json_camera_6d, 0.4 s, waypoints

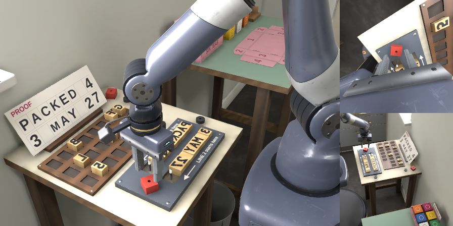R -47 126 762, 1 82 57, -76 -36 54, 44. Base. Camera 607, -1 -82 -57
{"arm": {"position": [-0.047, 0.126, 0.762], "rotation": [-0.650, 0.442, -0.619, -0.760, -0.362, 0.540], "gripper": 0.044}, "base": [0.000, 0.000, 0.000]}

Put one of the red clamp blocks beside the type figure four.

{"arm": {"position": [-0.046, 0.133, 0.765], "rotation": [-0.905, 0.253, -0.343, -0.426, -0.514, 0.745], "gripper": 0.044}, "base": [0.000, 0.000, 0.000]}
